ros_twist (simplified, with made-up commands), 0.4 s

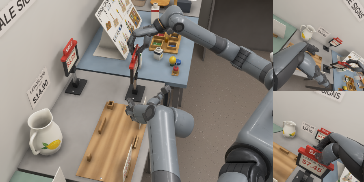R 684 -104 252, 7 38 -92, 83 50 27, 1, tips 18 42 120, 25 60 124, 6 58 123, -13 56 121. L 438 143 321, 50 -79 -36, -70 -61 37, 96, tips 17 13 122, 29 -106 123, 6 -107 125, -18 -107 121. Camera 6 713 1059, 46 -55 -70, -77 -63 -1

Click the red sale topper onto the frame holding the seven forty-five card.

right_twist: {linear: {x: 0.000, y: -0.002, z: 0.017}, angular: {x: 0.00, y: 0.00, z: 0.00}}
right_gripper: {position: 0.000}
right_thumb: {thumb_x: 0.000, thumb_y: 0.000, thumb_z: 0.000}
right_index: {index_x: 0.000, index_y: 0.000, index_z: 0.000}
right_middle: {middle_x: 0.000, middle_y: 0.000, middle_z: 0.000}
right_ring: {ring_x: 0.000, ring_y: 0.000, ring_z: 0.000}
left_twist: {linear: {x: 0.000, y: 0.000, z: 0.000}, angular: {x: 0.00, y: 0.00, z: 0.00}}
left_gripper: {position: 0.096}
left_thumb: {thumb_x: 0.000, thumb_y: 0.000, thumb_z: 0.000}
left_index: {index_x: 0.000, index_y: 0.000, index_z: 0.000}
left_middle: {middle_x: 0.000, middle_y: 0.000, middle_z: 0.000}
left_ring: {ring_x: 0.000, ring_y: 0.000, ring_z: 0.000}
